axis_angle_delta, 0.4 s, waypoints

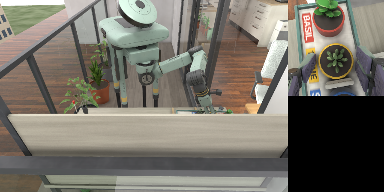R 710 178 140, 30 39 -87, 79 -61 0, 64. Base. Camera 1230 -437 807, -74 31 -59, 40 92 -3

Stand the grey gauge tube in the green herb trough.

position: -1.3 -4.6 6.8; rotation: -0.05 0.06 -1.00 11.0; gripper: 4.4
